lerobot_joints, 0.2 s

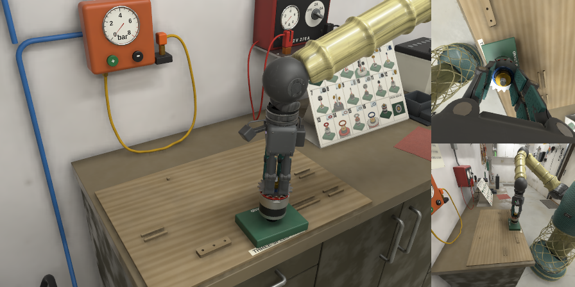R joints 142 43 42 124 -63 -67 24, 593 -195 142, 0 0 -100, 57 -82 0, 40. Torso joints 591. Camera 251 450 654, 53 -68 -51, -78 -62 1
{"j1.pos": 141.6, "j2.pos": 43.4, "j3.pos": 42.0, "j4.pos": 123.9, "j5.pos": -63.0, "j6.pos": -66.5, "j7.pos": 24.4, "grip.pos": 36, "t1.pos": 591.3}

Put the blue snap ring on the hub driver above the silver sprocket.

{"j1.pos": 141.6, "j2.pos": 43.4, "j3.pos": 42.0, "j4.pos": 124.0, "j5.pos": -63.0, "j6.pos": -66.5, "j7.pos": 24.4, "grip.pos": 45, "t1.pos": 591.1}
